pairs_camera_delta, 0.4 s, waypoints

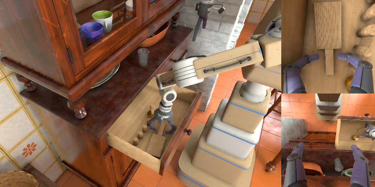R 294 -308 999, 0 71 70, -51 60 -61, 126, tips 0 -74 146, 0 74 147. L 104 201 1033, -8 86 51, -95 -23 23, 44, tips 0 31 130, 0 -30 130. Camera 885, 0 -71 -70

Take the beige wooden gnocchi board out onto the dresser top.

R: position x=+0 y=+0 z=+0 rotation rx=+0.0 ry=+0.0 rz=+0.1 | L: position x=-1 y=+14 z=+14 grip=-1 thumb thumb_x=+0 thumb_y=+0 thumb_z=+0 index index_x=+0 index_y=+0 index_z=+0
